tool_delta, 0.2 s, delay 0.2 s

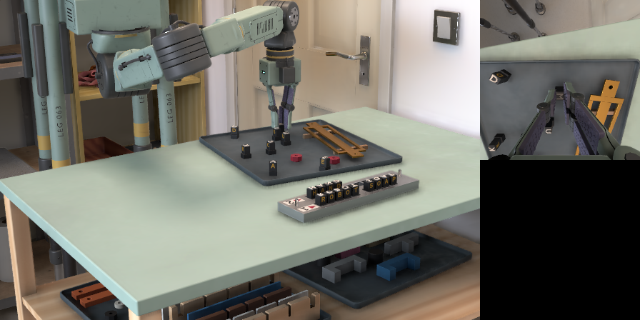R 84 493 1814, 0 100 0, 92 0 39, 12. Base. Camera 534, -1 31 95, 100 2 0

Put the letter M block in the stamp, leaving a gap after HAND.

R500500496500500500496 B500500500
